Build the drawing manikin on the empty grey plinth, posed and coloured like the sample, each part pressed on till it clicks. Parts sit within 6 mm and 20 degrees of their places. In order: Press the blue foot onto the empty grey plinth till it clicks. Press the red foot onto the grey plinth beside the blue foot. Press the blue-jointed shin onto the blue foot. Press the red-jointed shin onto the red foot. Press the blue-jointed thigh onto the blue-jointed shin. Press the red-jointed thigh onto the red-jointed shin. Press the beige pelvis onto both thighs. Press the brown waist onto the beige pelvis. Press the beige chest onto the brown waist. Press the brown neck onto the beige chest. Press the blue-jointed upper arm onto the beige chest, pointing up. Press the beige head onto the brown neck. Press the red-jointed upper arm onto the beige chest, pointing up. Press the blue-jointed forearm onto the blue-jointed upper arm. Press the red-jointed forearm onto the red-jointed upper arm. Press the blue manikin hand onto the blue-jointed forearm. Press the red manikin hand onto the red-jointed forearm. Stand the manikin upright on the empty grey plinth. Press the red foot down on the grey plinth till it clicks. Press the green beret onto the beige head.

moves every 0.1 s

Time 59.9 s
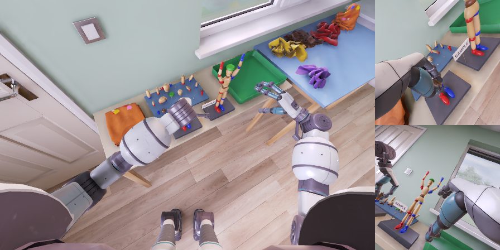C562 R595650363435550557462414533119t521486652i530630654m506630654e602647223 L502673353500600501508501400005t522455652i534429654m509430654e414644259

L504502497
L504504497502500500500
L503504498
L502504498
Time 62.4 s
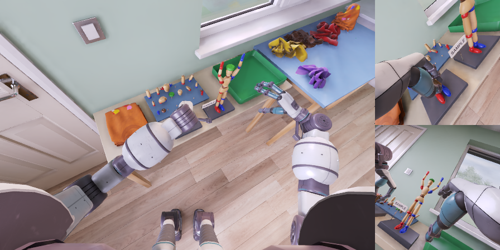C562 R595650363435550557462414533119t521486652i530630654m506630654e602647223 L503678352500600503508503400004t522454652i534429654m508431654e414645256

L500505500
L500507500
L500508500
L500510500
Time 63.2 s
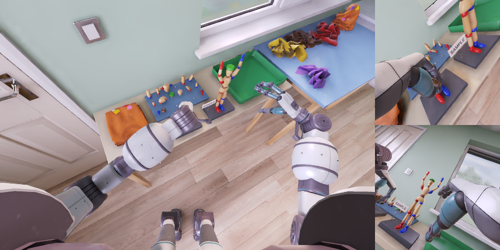C562 R595650363435550557462414533119t521486652i530630654m506630654e602647224 L504679352500600504508504400003t521454652i534429654m508431653e415646256

L500506500
L500504500
hold
hold
L500500500500500500500
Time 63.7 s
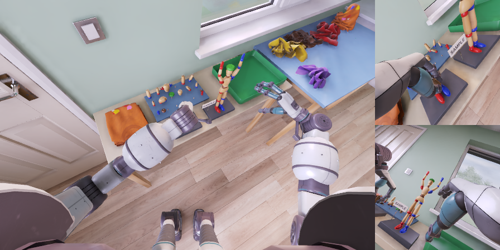C562 R595650363435550557462414533119t521486652i530630654m506630654e602647224 L504679352500600504508504400003t521454652i534429654m508431653e415646255

hold
hold
hold
L500500500
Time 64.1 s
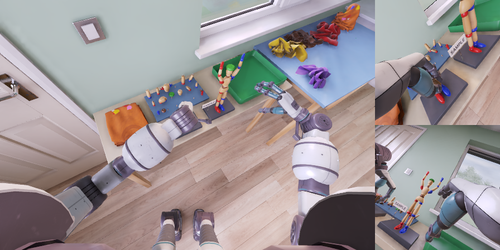C562 R595649363435550557462414533119t521486652i530630654m506630654e602647223 L503679352500600504508504400004t521453652i534428654m508431653e414646255

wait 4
Lt501490497i499506498m500504498
Lt499500500i500501500m500501500
Lt500501500i500499500m500499500
hold
Lt500500499i499499500m500498500
Lt500500499i500499500
Lt500505500i500495500m500494500
Lt501508501i500492500m501491501
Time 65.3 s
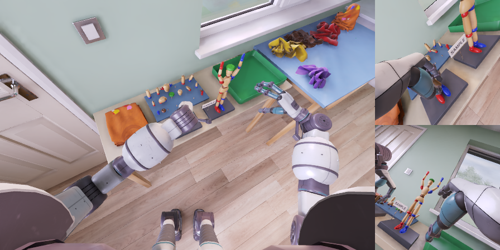C562 R595650363435550557462414533119t521486652i530630654m506630654e602647223 L503678352500600504508504400011t521457652i534425654m508427653e414646255

R500500500 Lm501490501
Li500498500m501496501
L500499500
L500496500
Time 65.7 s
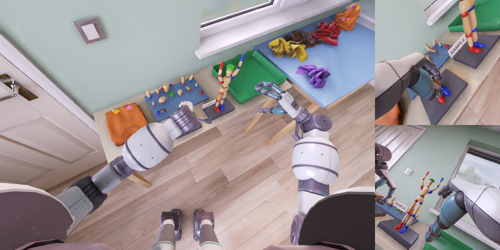C562 R595649363435550557462414533119t521486652i530630654m506630654e602647223 L503679352500600504508504400024t521464653i534419654m509419655e414646255

L500488499
L500477499
L500471499
L499472500
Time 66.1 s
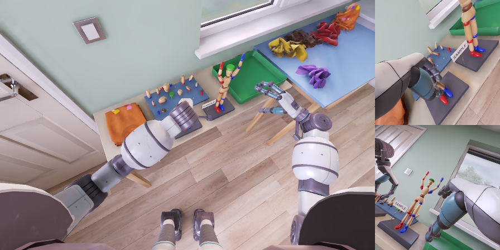C562 R595649363435550557462414533119t521486652i530630654m506630654e602647223 L503672352500600504508504400024t521464653i534420654m509420655e415645257

L495478504499499500500e499496512
L489484512499497500500
L479491523499495500500
L471496532499493500500
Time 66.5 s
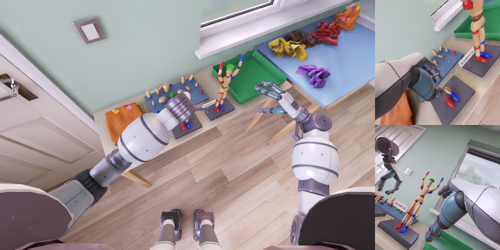C562 R595649363435550557462414533119t521486652i530630654m506630654e602647223 L499663356500600503512503401024t521464653i534420654m509420655e414644261

L465499538499492500500
L464501540499491500500
L464502540500491500500e494491516
L465502541500491500500e494490518
